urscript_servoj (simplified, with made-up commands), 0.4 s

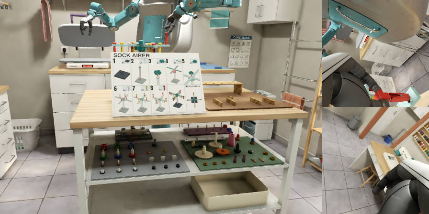R joints -16 65 30 128 61 -77 23, 377 -421 1235, 5 0 -100, 100 0 5, 27, tips 15 18 124, 15 76 125, 6 44 75. L joints 62 93 -65 138 123 -53 -90, 277 233 1245, 38 -22 -90, 40 91 -5, 7, tips 16 -31 124, 15 -61 125, 6 -45 63. Torso joints 536. Base. Camera 1550 1126 1208, -78 -57 -27, -59 80 2
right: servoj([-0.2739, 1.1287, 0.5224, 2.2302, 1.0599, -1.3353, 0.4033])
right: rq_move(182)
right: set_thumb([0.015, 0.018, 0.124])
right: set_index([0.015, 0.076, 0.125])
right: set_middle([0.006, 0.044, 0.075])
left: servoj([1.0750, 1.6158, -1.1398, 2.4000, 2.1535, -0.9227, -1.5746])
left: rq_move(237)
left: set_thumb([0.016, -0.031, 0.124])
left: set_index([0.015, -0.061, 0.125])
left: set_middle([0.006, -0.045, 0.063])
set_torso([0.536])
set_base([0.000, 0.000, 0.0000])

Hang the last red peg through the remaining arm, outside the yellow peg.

right: rq_move(184)
right: set_thumb([0.015, 0.017, 0.124])
left: servoj([1.0687, 1.6155, -1.1451, 2.3998, 2.1468, -0.9161, -1.5783])
left: rq_move(255)
left: set_thumb([0.017, -0.041, 0.122])
left: set_index([0.017, -0.051, 0.122])
set_base([0.000, 0.000, 0.0001])
